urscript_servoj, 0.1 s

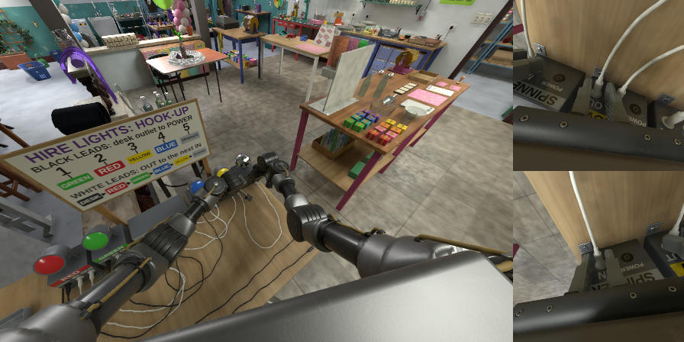R joints 36 -7 2 54 -17 -73 -5, 680 -129 52, 28 21 -94, -41 91 9, 21. L joints 40 -6 -45 56 -26 -67 97, 631 -23 53, 40 -7 -91, -40 88 -24, 21. Torso joints 935. Base. Camera 128 -16 768, 65 -14 -75, -21 -98 0
servoj([0.6300, -0.1255, 0.0314, 0.9420, -0.2925, -1.2681, -0.0833]) # right
rq_move(206) # right
servoj([0.6935, -0.1039, -0.7805, 0.9787, -0.4506, -1.1613, 1.6849]) # left
rq_move(206) # left
set_torso([0.935])
set_base([0.000, 0.000, 0.0000])

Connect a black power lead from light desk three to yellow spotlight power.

servoj([0.6029, -0.1305, 0.0561, 1.0311, -0.3182, -1.3333, -0.0790]) # right
servoj([0.6534, -0.0909, -0.7418, 1.1020, -0.4952, -1.2546, 1.7028]) # left
set_base([0.000, 0.000, 0.0005])
